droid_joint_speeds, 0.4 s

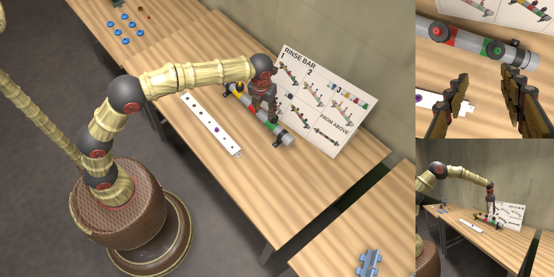R joints 16 16 18 71 0 67 142, 682 -190 185, 14 -4 -99, 36 -93 9, 49. Torso joints 56. Base. Camera 163 -658 1208, 23 43 -87, 81 -58 -7

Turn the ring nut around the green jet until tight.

[-0.01, -0.83, 0.21, 0.76, -0.02, -0.65, -0.49, 0.63, 0.000, 0.000, 0.000, 0.000]
